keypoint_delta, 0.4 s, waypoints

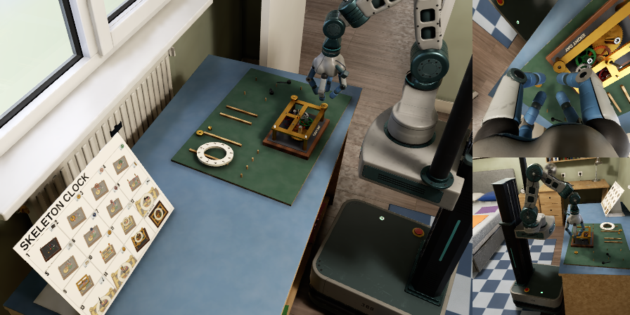R 309 1007 1369, 0 100 0, -92 0 39, 35, tips 0 -27 158, 27 0 158, 0 27 157, -27 0 157. Base. Camera 1139, 0 70 72, 100 0 0

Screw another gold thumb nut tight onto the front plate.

R505519540500499524501500476t500500500i500500500m500500500r501500500 B500500500
